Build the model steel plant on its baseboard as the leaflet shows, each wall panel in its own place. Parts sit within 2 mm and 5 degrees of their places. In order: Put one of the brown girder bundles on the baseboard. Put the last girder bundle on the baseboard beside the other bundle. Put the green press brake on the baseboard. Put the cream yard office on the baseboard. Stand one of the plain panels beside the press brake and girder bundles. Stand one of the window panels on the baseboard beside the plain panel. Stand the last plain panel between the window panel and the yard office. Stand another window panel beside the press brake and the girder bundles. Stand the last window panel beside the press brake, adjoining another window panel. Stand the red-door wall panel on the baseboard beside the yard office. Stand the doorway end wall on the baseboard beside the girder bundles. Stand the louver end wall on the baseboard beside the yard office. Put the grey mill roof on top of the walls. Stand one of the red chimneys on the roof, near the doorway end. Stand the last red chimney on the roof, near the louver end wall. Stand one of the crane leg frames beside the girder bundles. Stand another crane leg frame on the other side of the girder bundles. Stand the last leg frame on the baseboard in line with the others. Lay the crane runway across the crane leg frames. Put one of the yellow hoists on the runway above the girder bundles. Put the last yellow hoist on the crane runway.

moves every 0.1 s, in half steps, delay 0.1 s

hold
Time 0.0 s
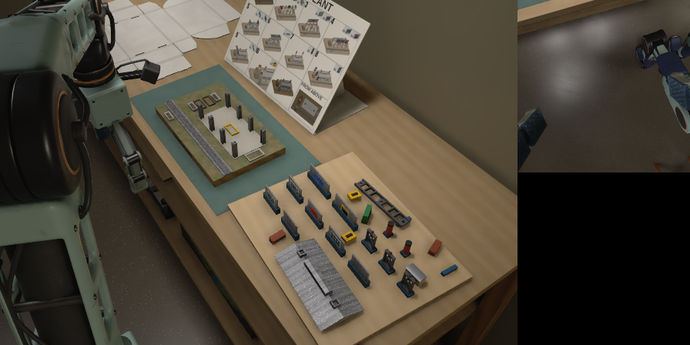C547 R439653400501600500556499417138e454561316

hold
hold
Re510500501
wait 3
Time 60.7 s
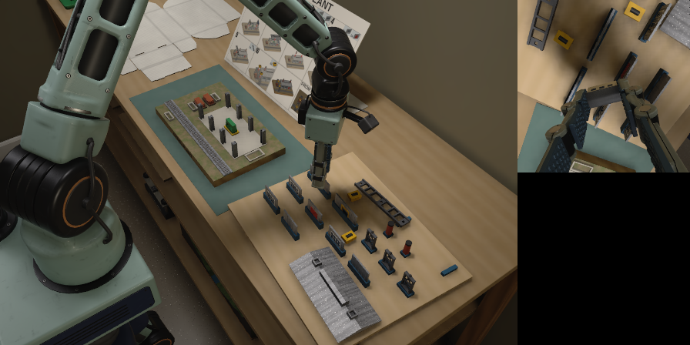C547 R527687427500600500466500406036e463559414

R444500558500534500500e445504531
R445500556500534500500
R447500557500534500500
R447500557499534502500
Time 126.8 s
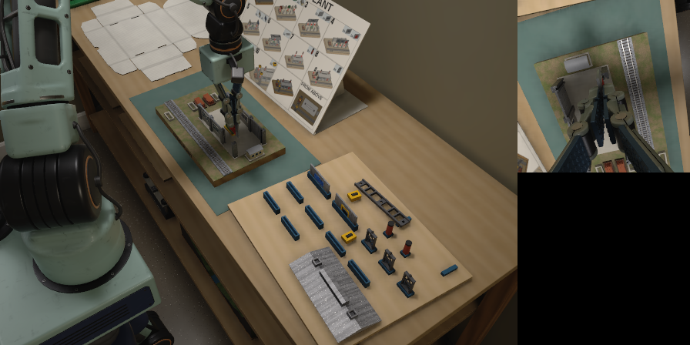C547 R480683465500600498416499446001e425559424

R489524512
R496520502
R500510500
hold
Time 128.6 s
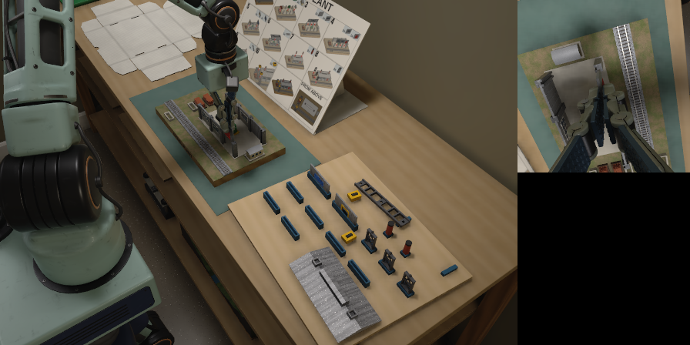C547 R478691467499600499416499446001e425564428

R500512500
R500510500
R500510500
R500512500
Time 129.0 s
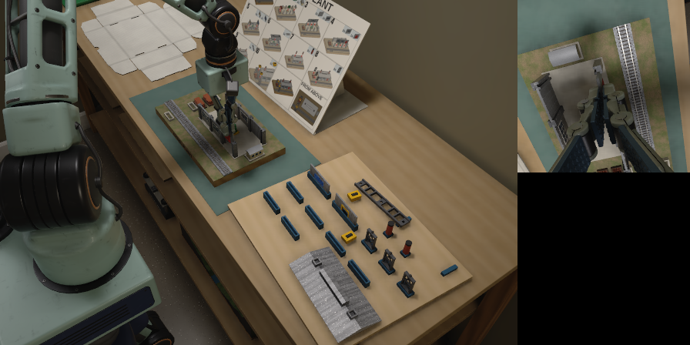C547 R478693467500600499416499446001e425565429

R500512500
R500512500
R500510500
R500510500
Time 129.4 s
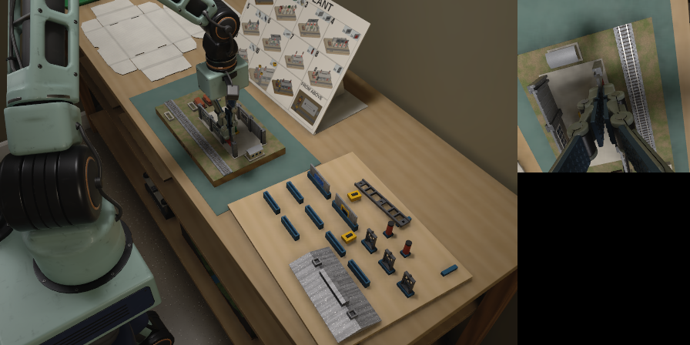C547 R478696467499600499416499446001e426566430

R500510500
R500512500
R500512500
R500510500
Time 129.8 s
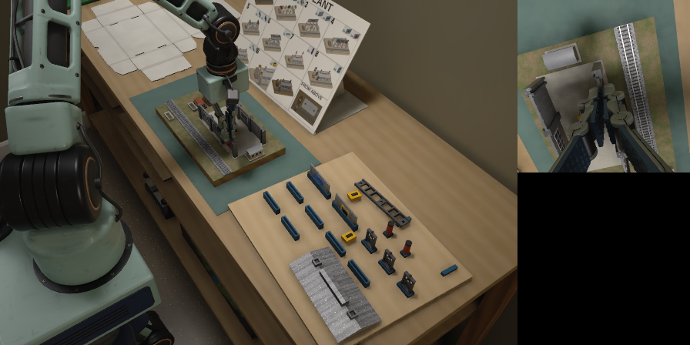C547 R478698467500600499416499446001e426568431

R501510498
R501508498
hold
hold
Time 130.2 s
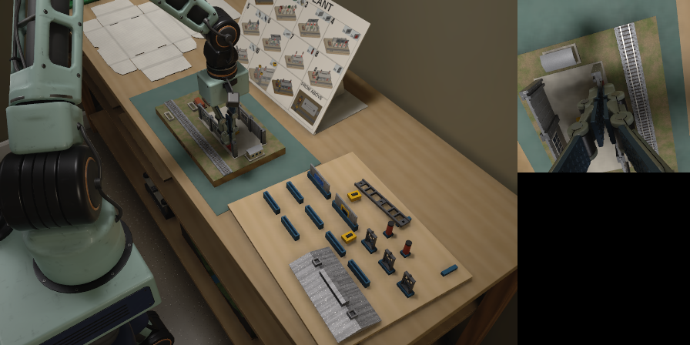C547 R478700467499600499416499446001e427569432

R500502500500500500510
R500502500500500500503
R500498500
R500480500
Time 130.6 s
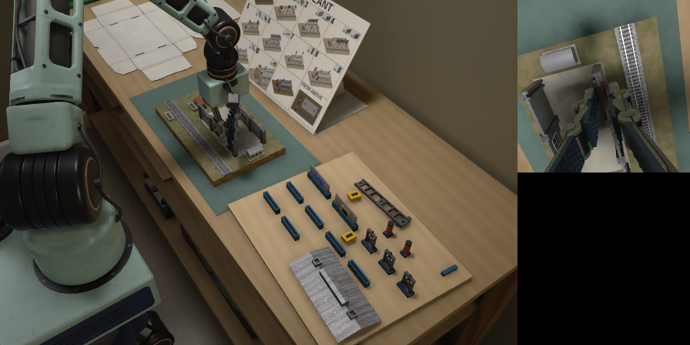C547 R478700467499600499416499446009e427569432

R502462497500500500504
R514454487
R532456477
R553472459
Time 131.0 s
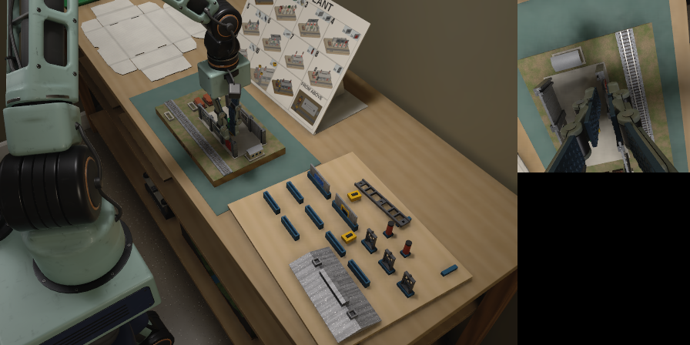C547 R480692465500600499416499446012e426565429

R570490446500502500500
R579498439500504500500e549498496
R582500436e552502497
R582502436500502500500
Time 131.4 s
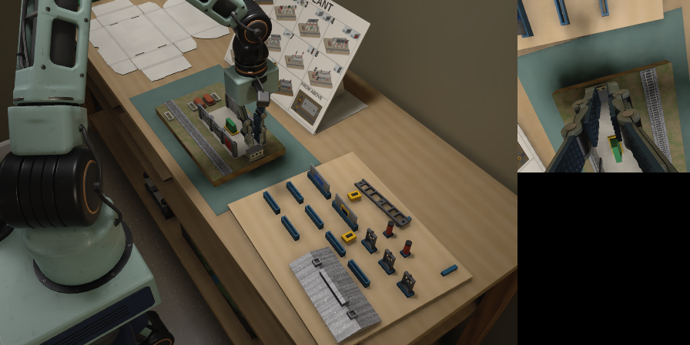C547 R496690453499600500415499447012e435562426

R583504435500504500500
R583502435
R581502438498502499500
R580502437499504497500
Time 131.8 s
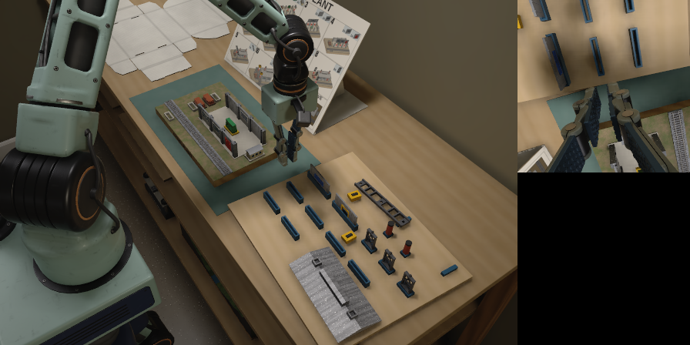C547 R514690439499600500414499449012e448563424

R581502435
R583502435500504500500e562518489
R581504438e559522490
R569504447501502498500
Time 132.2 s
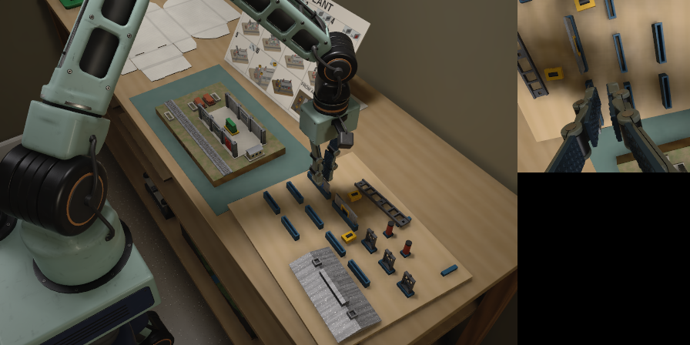C547 R531691426499600500413499451012e462566422

R555506456
R532516472
R516524488498500499500
R505520496
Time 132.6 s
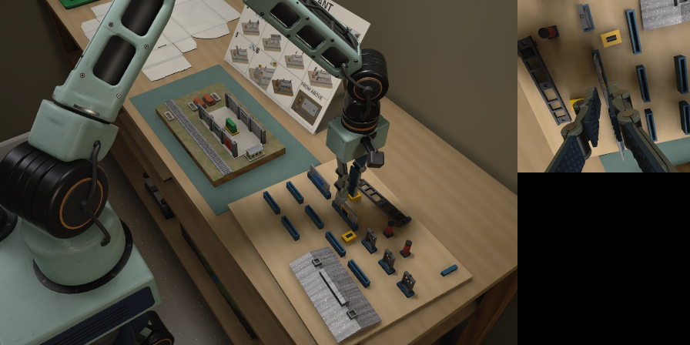C547 R541694418499600500412499452012e472569419

R500510500
R500504500
hold
hold
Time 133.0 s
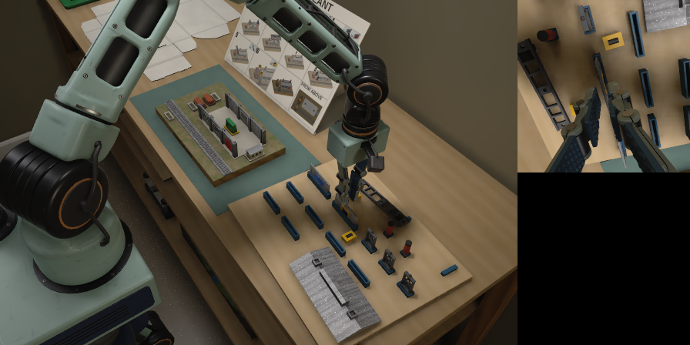C547 R542696417499600500412499452012e473571420

hold
R499516502
R497534501500502500500
R500542500
R501536498
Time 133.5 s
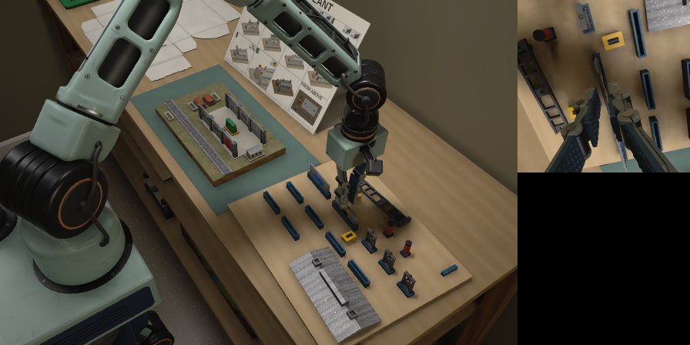C547 R542699418500600500412499452012e475573420

R500520500
hold
hold
R500500500500500500488
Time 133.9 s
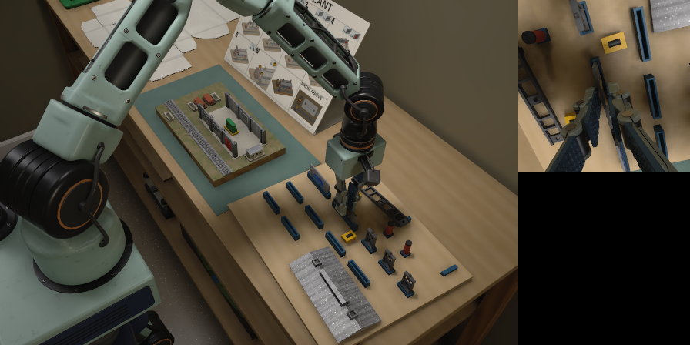C547 R542704418499600500412499453012e477576421

hold
hold
hold
hold
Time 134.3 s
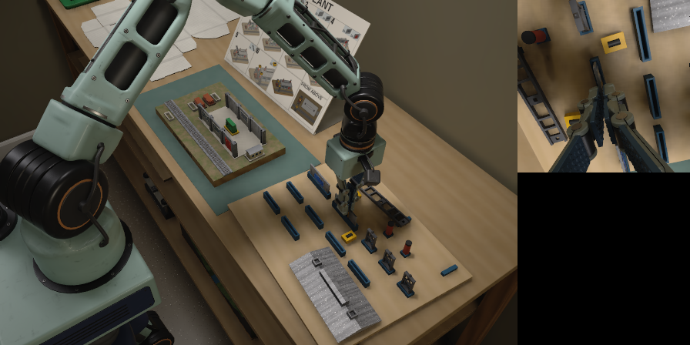C547 R542704418499600500412499453002e477576421

hold
R500498500
R500486500
R500472500
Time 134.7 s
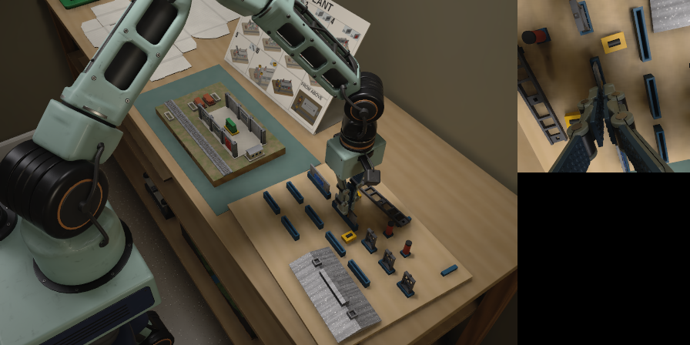C547 R542704418499600500412499453002e477576421

R500456500
R499446502
R500450500
R500462500
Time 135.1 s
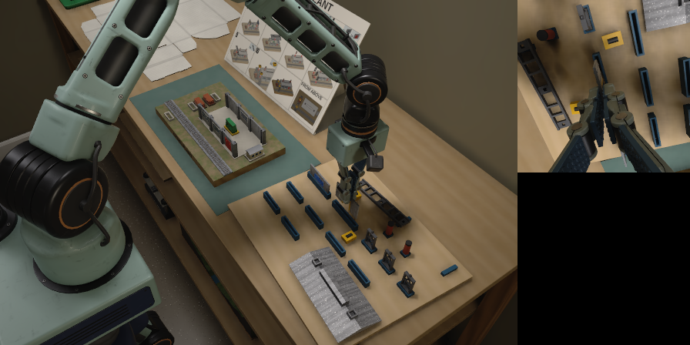C547 R542694418500600500412500453002e473571419

R500480500
hold
hold
R498490503e490498506
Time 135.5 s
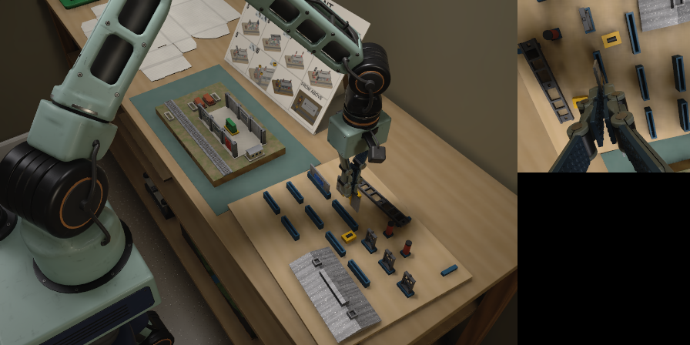C547 R542690418499600500412499453002e471568418

R492480509500498500500
R481482521500494500500
R470490532500488500500
R461496544500480500500
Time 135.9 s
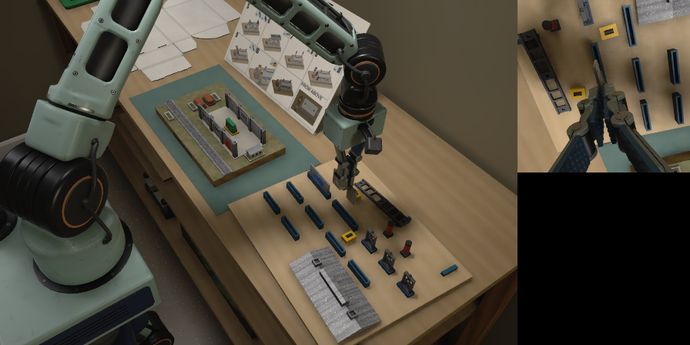C547 R539687421500600500413500450002e468567419

R453496554500474500500
R451496557499468502500
R449494556499466502500
R448494558500466500500
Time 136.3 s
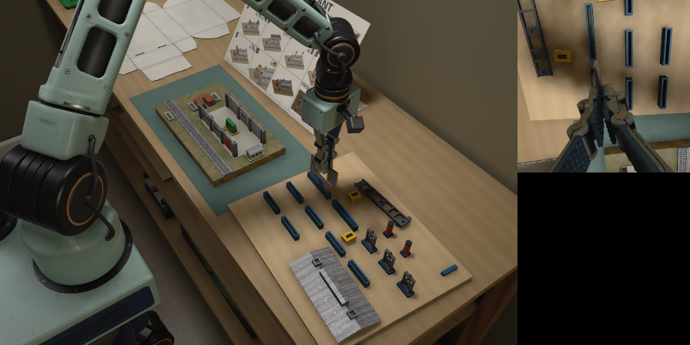C547 R529686432499600499426499433002e461564420

R447494560500464500500
R449496561500464500500
R450496559502466501500e467496509
R449494556502466501500e467498509
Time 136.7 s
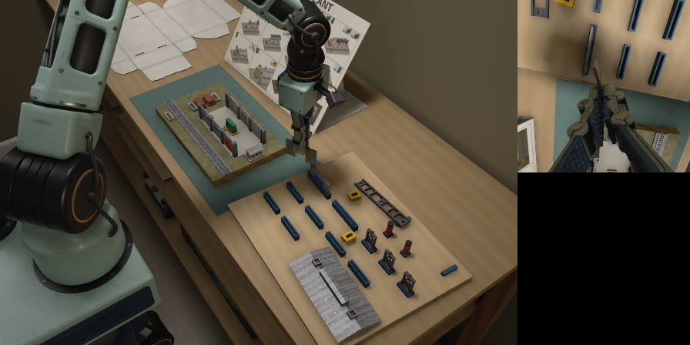C547 R517685445500600499446499416002e454561421

R449494556500464500500e471496506
R448496558500464500500
R447496560499464502500
R448498558499466502500
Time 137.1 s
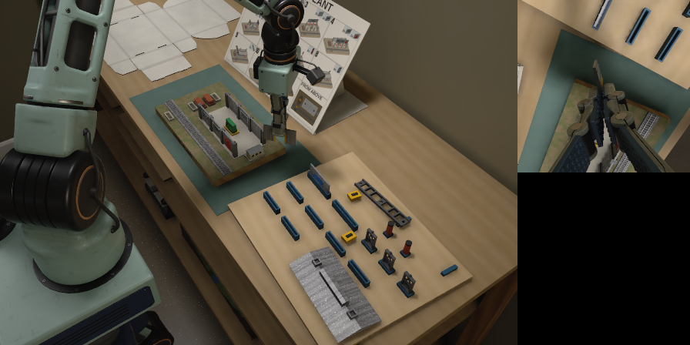C547 R506684458500600499471499404002e447561423

R448498558502466501500
R448498558502466501500
R447498560500464500500
R449500556500464500500
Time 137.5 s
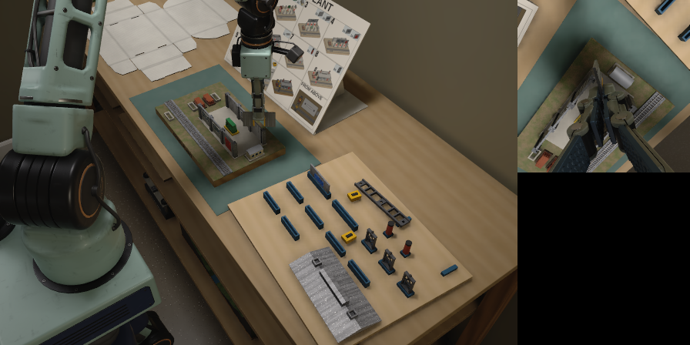C547 R495683470500600499497499400002e442561425

R449500556500466500500
R448498558502466501500
R448500558500464500500
R448500558500464500500
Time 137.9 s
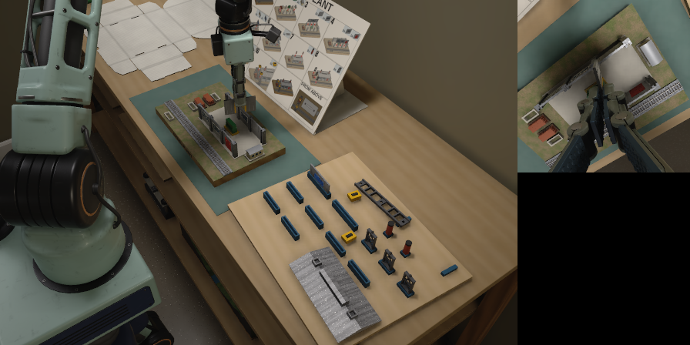C547 R484683483500600499524499403002e438563427

R451498557502466501500
R449498556502470501500e480520519
R451500553500474500500
R461502544500480500500
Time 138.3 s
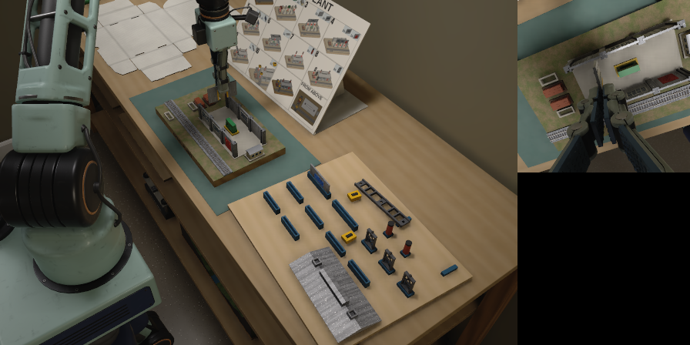C547 R473683495500600499547499412002e435567431

R470504536502486501500
R484514521
R491524511
R495520504
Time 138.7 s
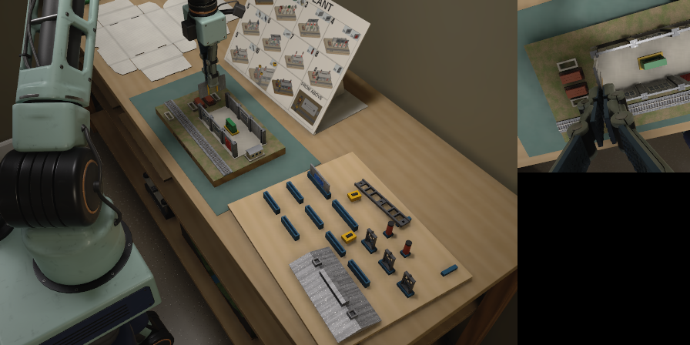C547 R467685502500600499554499416002e433571434

R500510500
hold
R500502500
hold
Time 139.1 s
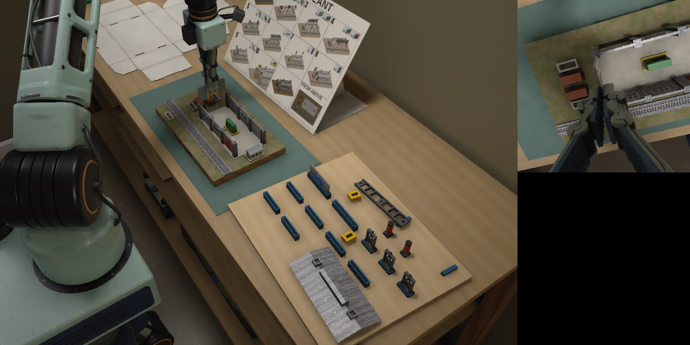C547 R467687502500600499554499416002e433573435

R500500500
hold
R503502499
R503506502
R502508501
R500506500
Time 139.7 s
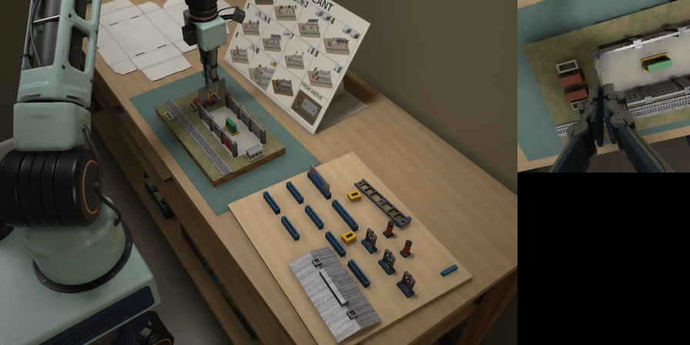C547 R467688502500600499554499416002e433573436

R501506498
R500506500
R500508500
R500510500
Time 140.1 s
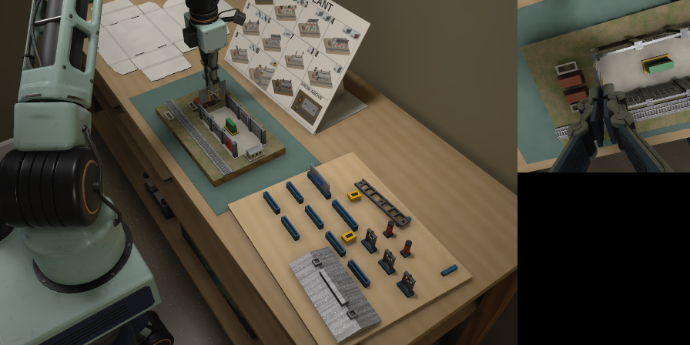C547 R468689502500600499554499416002e433574436

R500512500
R500512500
R500510500
R500512500
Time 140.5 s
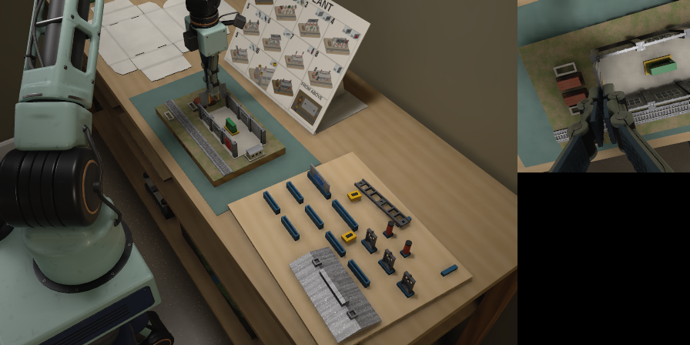C547 R468692502500600499554499416002e434575437

R500512500
R500512500
R500510500
R500512500
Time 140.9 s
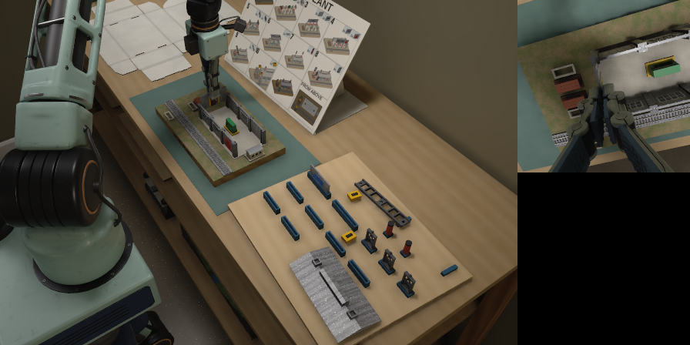C547 R468694502500600499554499416002e434576438

R500512500
R500510500
R500510500
R500512500
